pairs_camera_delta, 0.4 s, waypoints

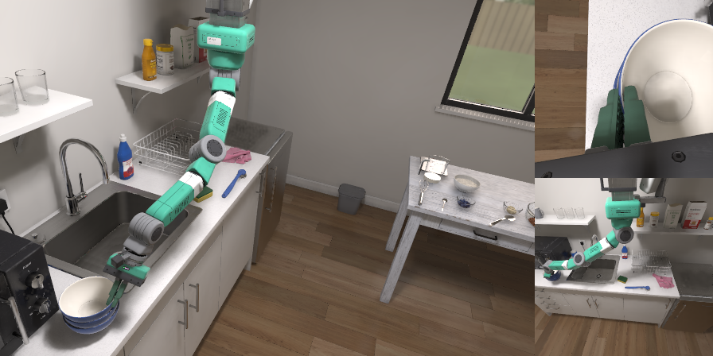R -434 347 1047, -41 91 -5, -91 -41 -7, 4. Base. Camera 1897, 10 -86 -51

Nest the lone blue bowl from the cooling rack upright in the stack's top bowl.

position x=+0 y=+0 z=+0 rotation rx=+0.0 ry=+0.3 rz=-0.4 grip=+22 | base forward=+0 left=+0 turn_left=+0.0
